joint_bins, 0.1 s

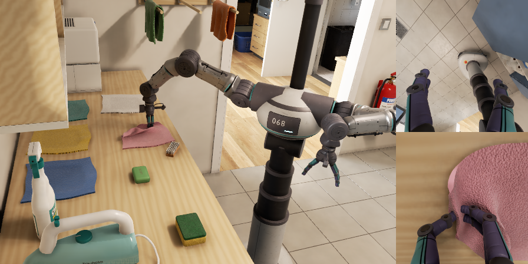R joints 151 56 -71 77 18 -45 -138, 82 -571 15, 0 0 -100, 69 72 0, 1, tips 0 -10 92, 8 1 93, -8 3 93. L joints 130 51 60 123 112 80 -26, 276 170 130, 0 0 -100, 0 -100 0, 83, tips 0 50 96, 8 -49 97, -8 -49 97. Torso joints 331. Camera 1260 205 740, -80 -37 -47, -45 89 6

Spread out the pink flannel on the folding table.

128 112 128 147 124 141 124 0 128 129 127 128 127 128 128 127 127 128 127 128 128 128 128 129 255 128 128 128 128 128 128 128 128 128 128
